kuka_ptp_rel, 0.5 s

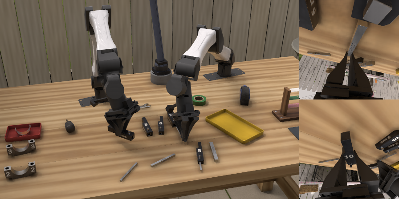R joints -8 10 108 45 74 -42, 409 -328 59, 32 24 -92, -60 80 0, 25. L joints 48 58 46 46 109 36, 479 -114 17, 57 -13 -81, 13 99 -7, 9. Camera 1518 -643 840, -81 31 -50, 37 93 -2

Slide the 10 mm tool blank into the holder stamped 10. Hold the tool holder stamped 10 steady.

R: PTP_REL {A1 5.71, A2 -0.70, A3 -1.23, A4 3.98, A5 -4.00, A6 0.66}
R: GRIP(14.3)
L: PTP_REL {A1 -0.08, A2 -5.11, A3 4.84, A4 -8.84, A5 2.41, A6 5.65}
L: GRIP(4.4)
